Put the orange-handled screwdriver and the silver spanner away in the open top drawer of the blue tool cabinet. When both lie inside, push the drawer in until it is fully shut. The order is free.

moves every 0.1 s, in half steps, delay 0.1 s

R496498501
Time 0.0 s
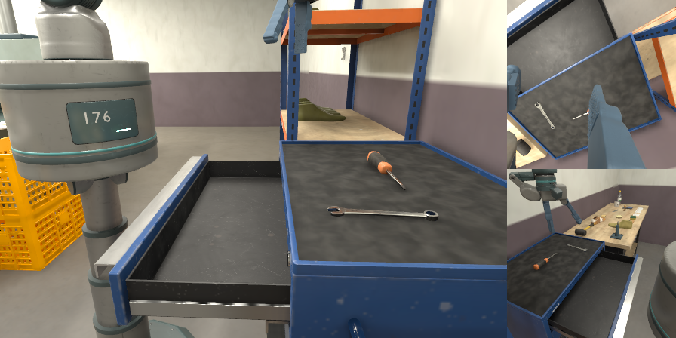C518 R527490451499600500574501567090e452367449

R496502501
R496514499e504520499
R497532499e502538499
R496546499e504548501
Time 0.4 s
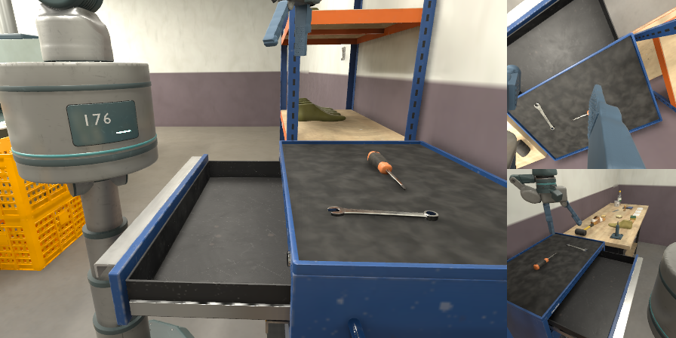C518 R526495451499600500575501567090e452371449

R498548501e506548500
R496544501e506546500
R496538501e502544499
R496538499e502544499
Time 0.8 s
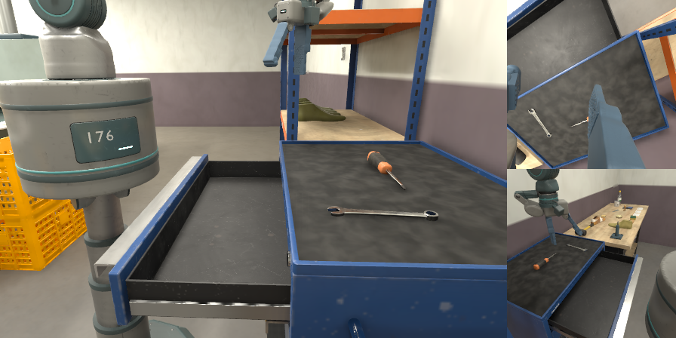C518 R527505451499600500575501567090e453381449

R496534499e502542499
R497522499e497536499
hold
hold
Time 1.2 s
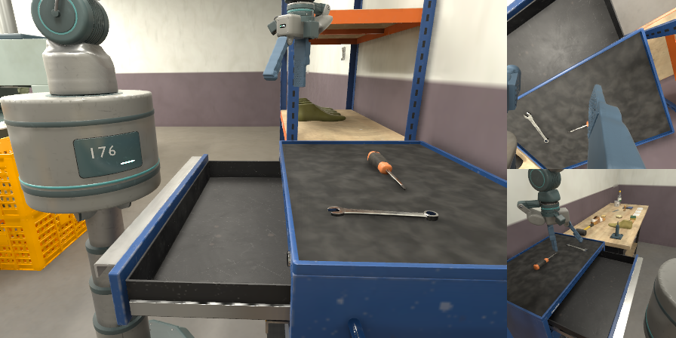C518 R527511451499600500575501567090e452387449

hold
R496500501
hold
R500500500502502499500
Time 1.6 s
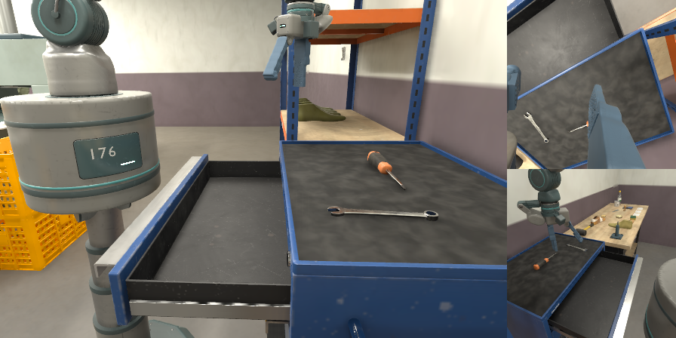C518 R527510451499600500575501567090e452387449

R505504496504506501500
R513510489508512504495
R526518483515522506500
R541526476522532510490
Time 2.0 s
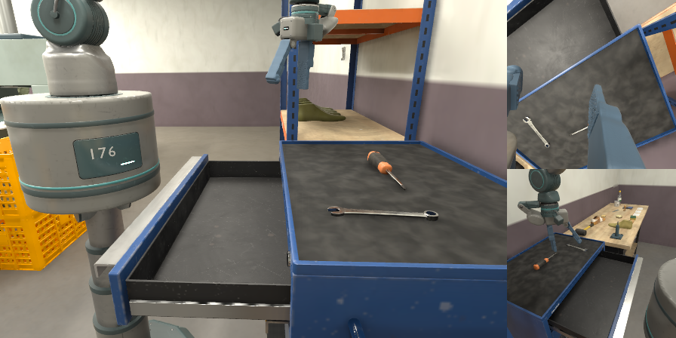C518 R529512449497600504579499561085e454389448

R553534470531538511500
R563540467537542509493
R568544463540544508500
R570544464544544507493
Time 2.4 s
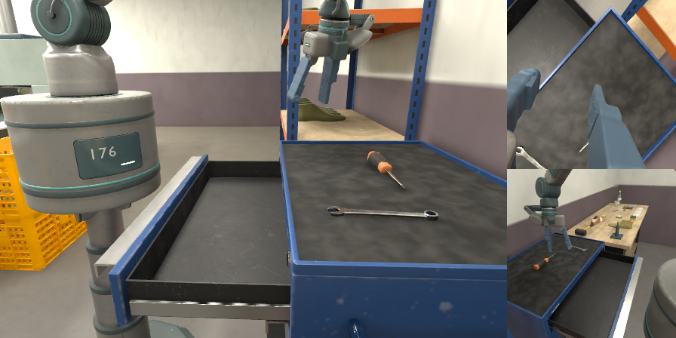C518 R544522442495594533595495531071e471406434

R572542464547542503500
R574540463548540499494
R574540461547536495500
R574538461542530493497
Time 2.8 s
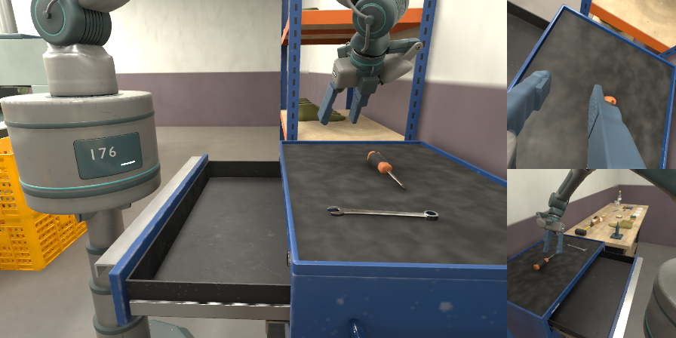C518 R561531433507577563600491499058e481428418

R572536462536524488500
R565530466529520484500
R554524472520514485500
R541516478511508488500
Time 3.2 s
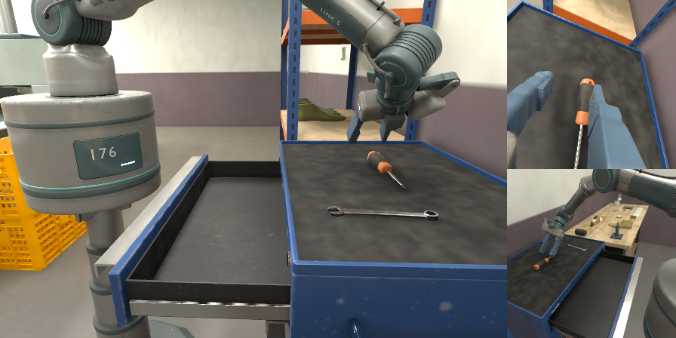C518 R574538426521562575598486484055e484446410

R527510485505506490500
R512502492502504493500
R501498497501502496500
R498498501
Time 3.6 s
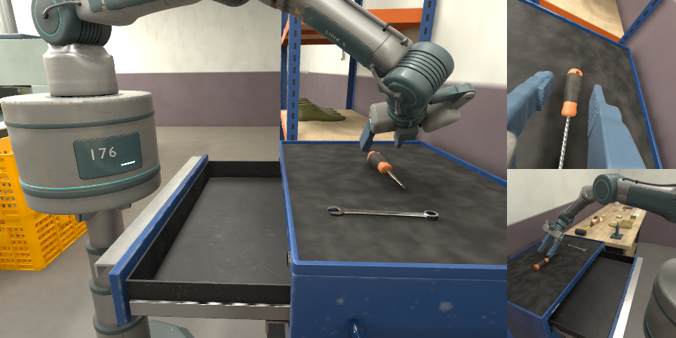C518 R580541423527558577596481480055e485457407

hold
hold
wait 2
R494494502
R492492502
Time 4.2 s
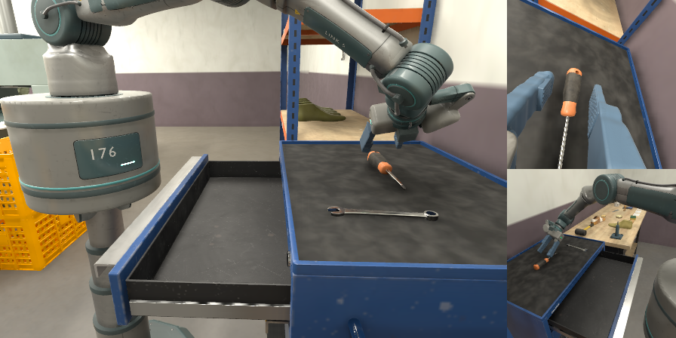C518 R580541423528558577596481480055e485456407

hold
hold
hold
R498508507
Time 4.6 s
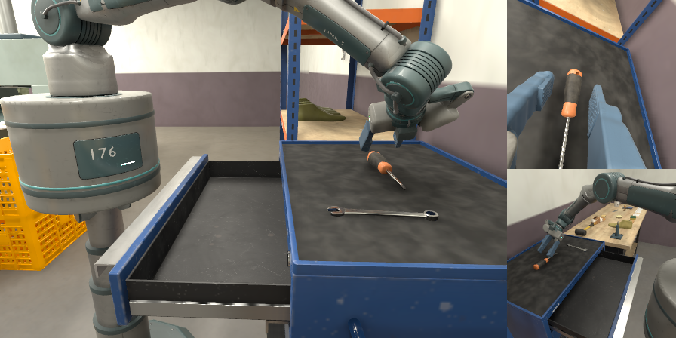C518 R579540424528558577596481480055e485456407

R501520516500502500500
R506536530500506500500
R509546539500506500500
R506546538500504500500
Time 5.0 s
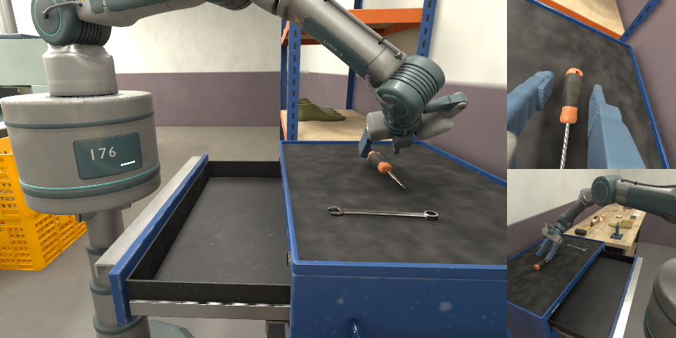C518 R581548429529558576596481477055e487459410

R504540526499504498500
R501526515
R496514508500500500485
R492516509
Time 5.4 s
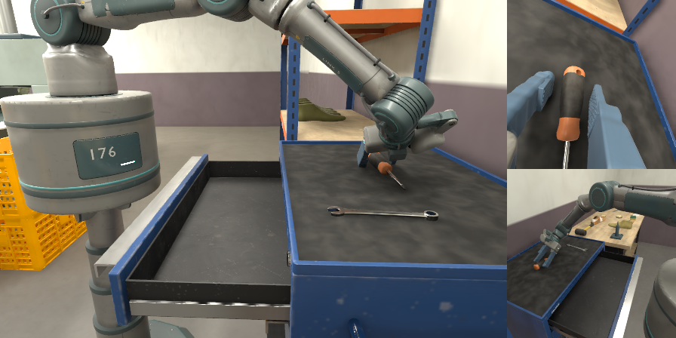C518 R582553432531558576595481476055e488463411

R489514510499502498460
R490514509499502496460
R502510508498502494460
hold
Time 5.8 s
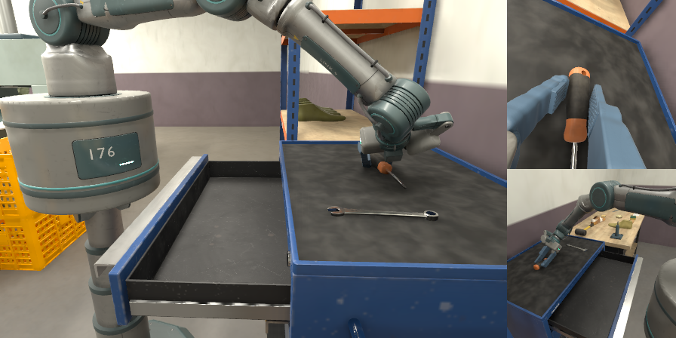C518 R580554433530558576596483476035e488463412

hold
hold
R502498506
R500482506
R489454506
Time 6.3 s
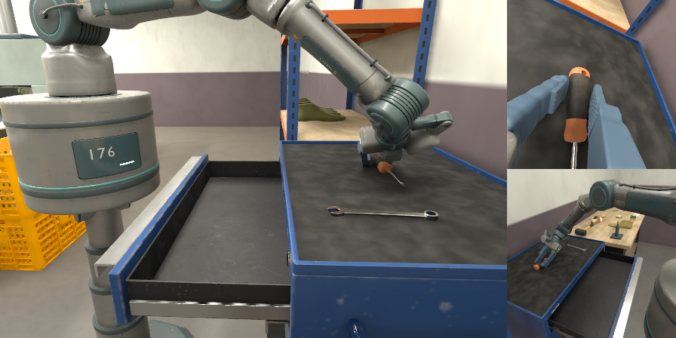C518 R580554433530558575595482476035e488462412

R473428501
R467432496
R472454499
R484478501
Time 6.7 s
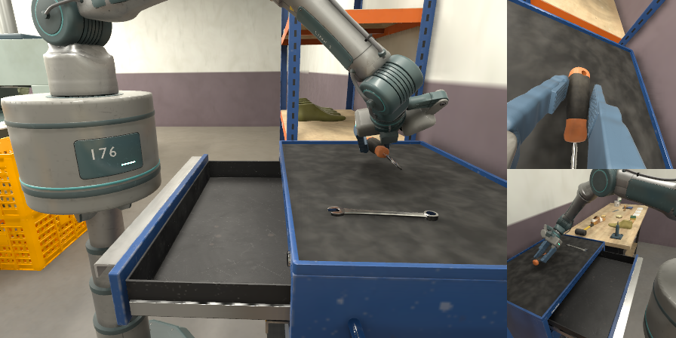C518 R576542434532558575595481475035e485445412

hold
hold
hold
hold
